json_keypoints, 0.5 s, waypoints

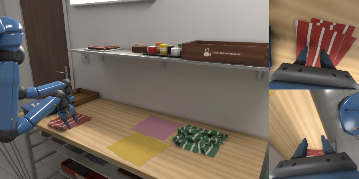R 368 -214 111, 35 -1 -94, -90 29 -34, 48. L 580 60 60, 1 -1 -100, 1 -100 1, 43. Base. Camera -460 -1214 724, 80 52 -30, 54 -84 -2
{"right": {"points": [326.4, -212.9, 222.9, 398.7, -223.4, 121.9, 338.2, -204.1, 99.1]}, "left": {"points": [579.4, 60.9, 180.0, 580.5, 28.8, 60.2, 580.1, 91.6, 59.8]}, "base": [0.0, 0.0, 0.000]}

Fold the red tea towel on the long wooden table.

{"right": {"points": [332.3, -218.3, 220.1, 403.5, -228.1, 118.3, 342.8, -208.6, 96.3]}, "left": {"points": [584.3, 55.3, 177.3, 584.7, 23.9, 57.3, 584.3, 86.7, 57.3]}, "base": [68.4, -86.0, -0.001]}
